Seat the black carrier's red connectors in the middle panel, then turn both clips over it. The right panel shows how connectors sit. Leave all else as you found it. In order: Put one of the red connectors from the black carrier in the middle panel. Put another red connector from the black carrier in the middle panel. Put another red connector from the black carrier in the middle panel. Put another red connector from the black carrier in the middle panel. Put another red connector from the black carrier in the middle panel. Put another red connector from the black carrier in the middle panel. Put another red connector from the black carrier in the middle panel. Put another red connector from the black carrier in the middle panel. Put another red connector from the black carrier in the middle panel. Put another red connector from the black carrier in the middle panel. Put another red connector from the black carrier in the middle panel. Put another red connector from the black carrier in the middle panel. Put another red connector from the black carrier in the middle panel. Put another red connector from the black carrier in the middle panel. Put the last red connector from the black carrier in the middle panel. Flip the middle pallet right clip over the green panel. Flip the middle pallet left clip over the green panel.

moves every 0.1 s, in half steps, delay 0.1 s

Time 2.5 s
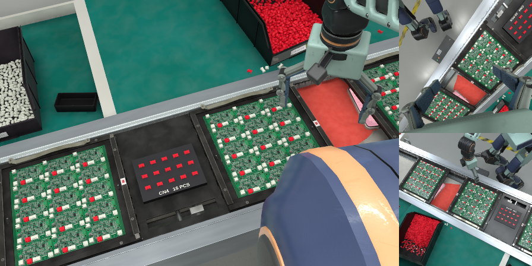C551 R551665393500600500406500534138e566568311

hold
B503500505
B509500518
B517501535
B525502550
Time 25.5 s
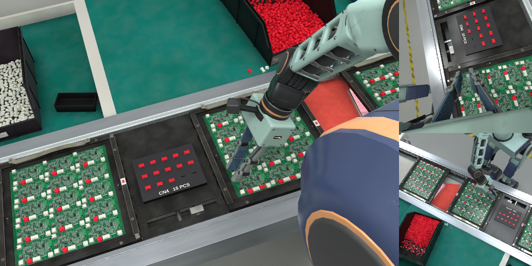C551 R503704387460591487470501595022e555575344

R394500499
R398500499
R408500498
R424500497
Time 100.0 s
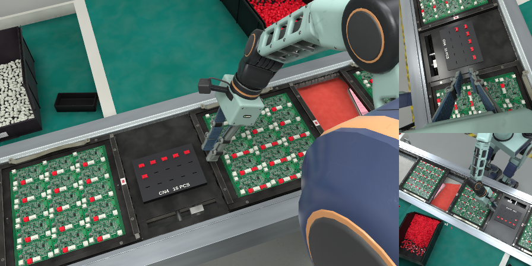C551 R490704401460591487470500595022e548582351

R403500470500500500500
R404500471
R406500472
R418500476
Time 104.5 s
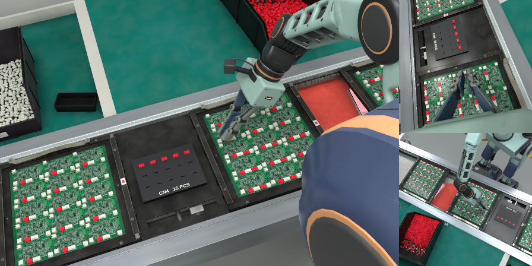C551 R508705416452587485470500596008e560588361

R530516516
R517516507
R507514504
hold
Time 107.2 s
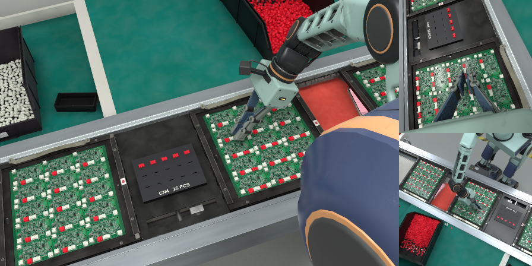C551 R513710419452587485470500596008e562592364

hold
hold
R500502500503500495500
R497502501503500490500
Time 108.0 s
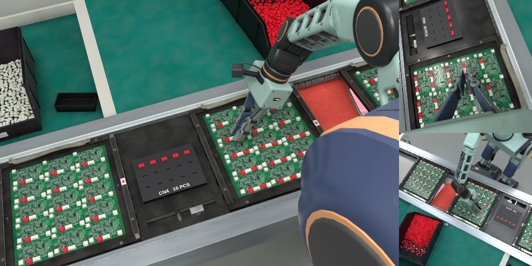C551 R512711419459590487471500596008e557591362

R500500500
R500500500500500500510
hold
hold
hold
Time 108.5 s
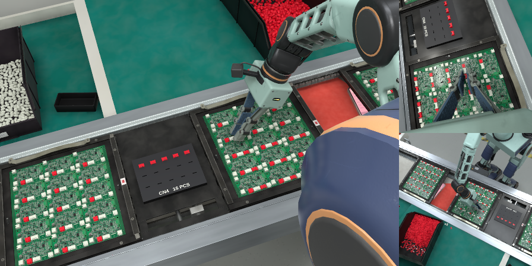C551 R512710419459590488471500596017e557590362

hold
R500498500
R500496500
hold
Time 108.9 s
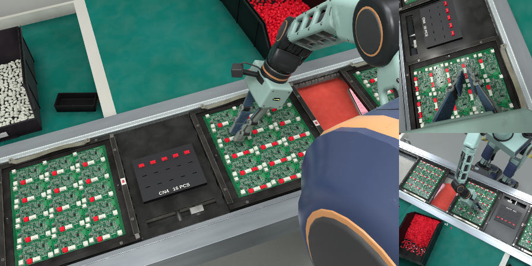C551 R512710419459590487470500596018e557590362

R500498500
hold
hold
R490486497501500498504
R475472491
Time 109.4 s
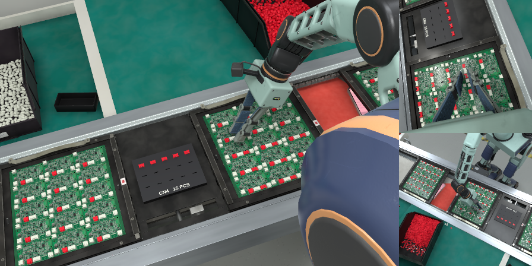C551 R512710419459590487471500596018e557590361

R455470482
R436478474
R418488467
R412496466
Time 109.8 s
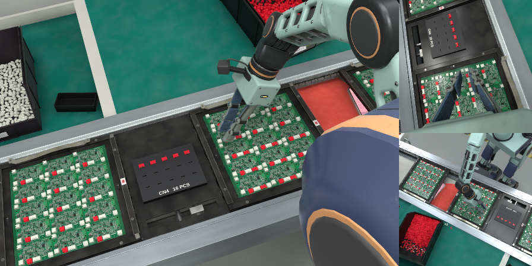C551 R501704414460591488470500596022e551587357

R418502467
R430502473
R450504479500500500500
R466506486
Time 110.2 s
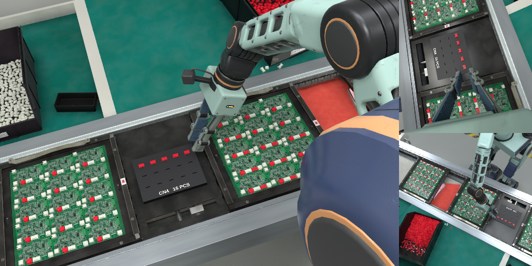C551 R484704408460591488470500596022e544587354

R481508494
R492506498
R498504499
hold
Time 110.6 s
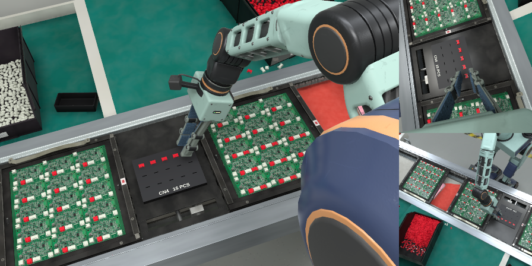C551 R481706407460591488470500596022e542588355

hold
hold
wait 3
R500506500500500500492
R500512500
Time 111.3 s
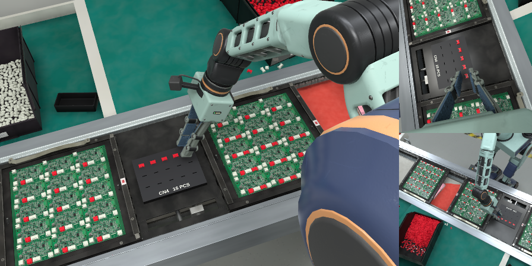C551 R481706407460591488470500596019e542588355

R500514500
R500508500
R500504500
hold
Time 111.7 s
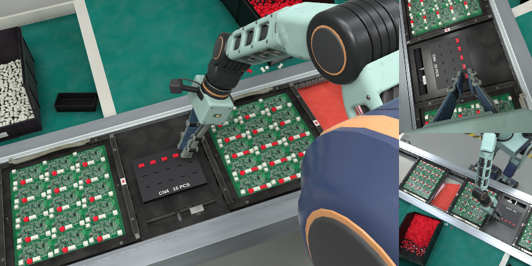C551 R481708407460591488470500596014e542589356

R500500500500500500492
hold
hold
hold
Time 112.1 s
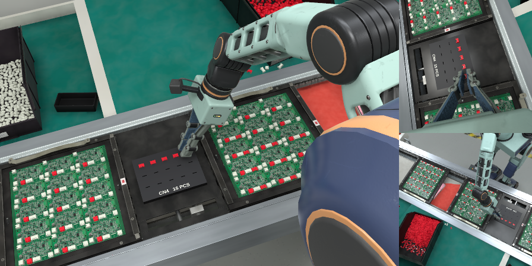C551 R481708407460591488470500596008e542589356

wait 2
R500492500
R502486501
R510484503
R521486507
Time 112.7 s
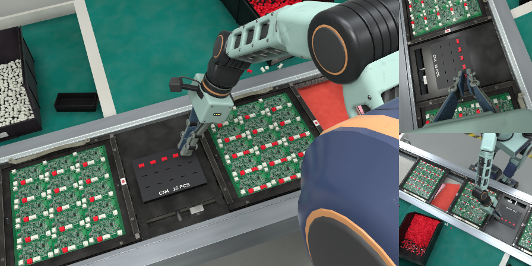C551 R481706407460591488470500596008e543588355

R542490514499500502500
R561492522498500504500
R578496529497500505500
R585498533
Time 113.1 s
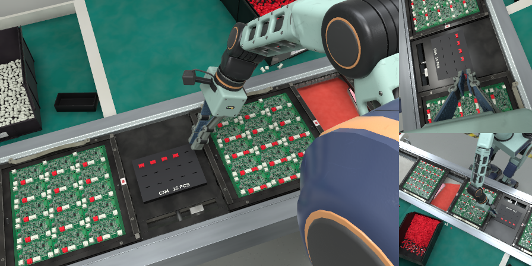C551 R491704410458590487470500596008e550587357

R589500533500500504500
R590500531499500506500
R590500531497500505500
R587502532497500505500
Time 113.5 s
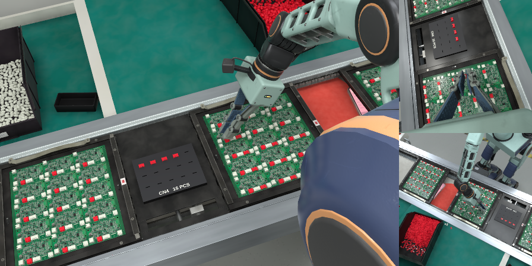C551 R511704417455588487471500596008e561587360

R578504529
R564508524499500502500
R548514517499500502500
R534518514
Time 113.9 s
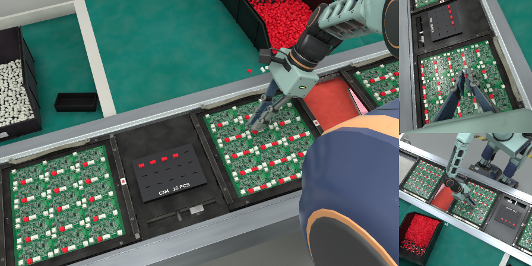C551 R527705422453587486471500596008e568591364

R517516507
R508512502500500500500
R502506501
hold
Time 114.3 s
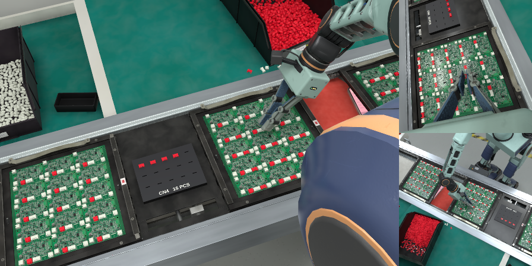C551 R530708423452586485470500596008e570593366

hold
hold
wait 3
R501502503
hold
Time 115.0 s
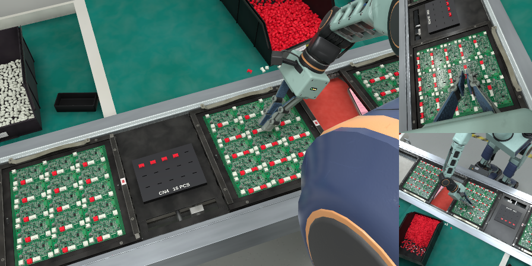C551 R530708424452586485471500596008e569593366

R501504503
R502506501
R500508500
R500506500
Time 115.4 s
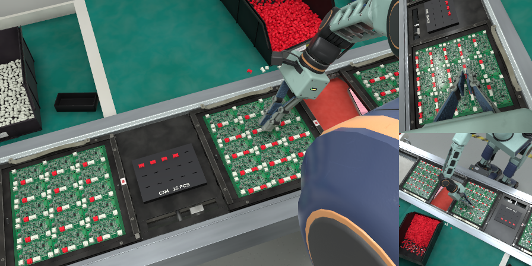C551 R530710424452586485471500596008e570594367

R499502502
R498504504
R497504505
R498502504
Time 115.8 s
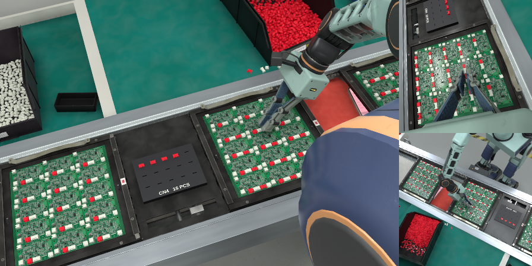C551 R530710425452586485470500596008e569594367

R499502502
R501502498
R502502496
R503502495
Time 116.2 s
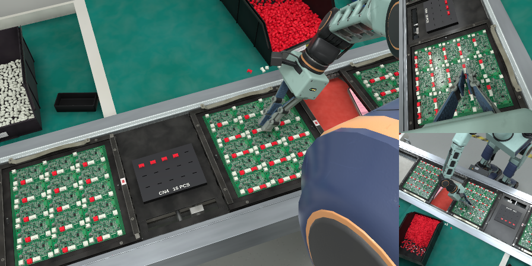C551 R530710424452586485471500596008e570594367

R504502497
R504502502
hold
R502502501501498498500
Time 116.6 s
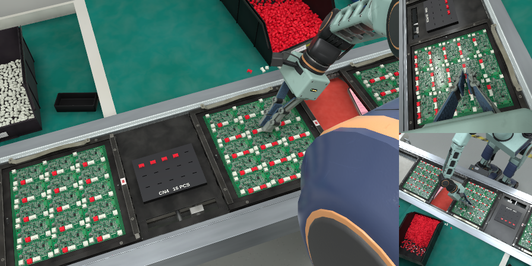C551 R531710424452586485470500596008e570594367

hold
hold
hold
R498502499501502494500
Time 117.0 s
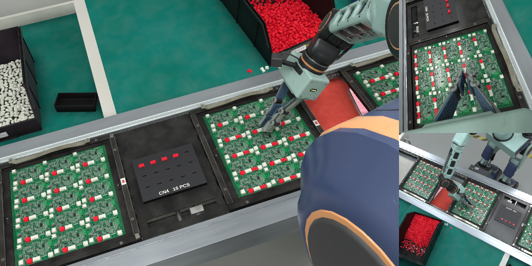C551 R531710424452587485470500595008e570594367

R496502498504502489500
R496502498504500489500
R496502500502498492500
hold
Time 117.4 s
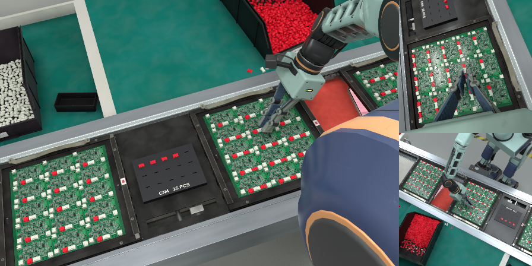C551 R530710424459590487470500595008e566592365

hold
R500502500500500500500
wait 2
R498500499
R500498500500500500510
hold
